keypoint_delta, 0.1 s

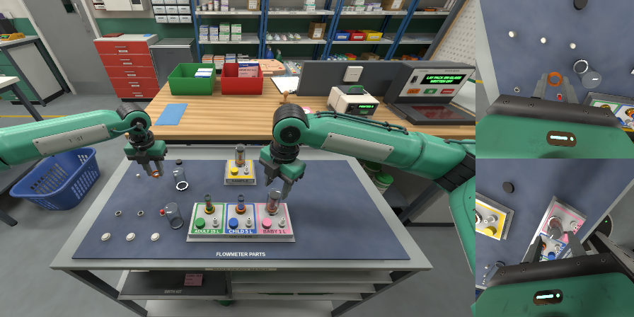R 110 419 349, -1 100 -1, 63 -1 -77, 52. L -286 465 459, -1 100 1, 100 1 -1, 30. Base. Head 0 41. Camera 569, 0 66 75, 100 0 0

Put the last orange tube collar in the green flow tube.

R502497518494500494508499506 L536470480489500498509500498 B500500500
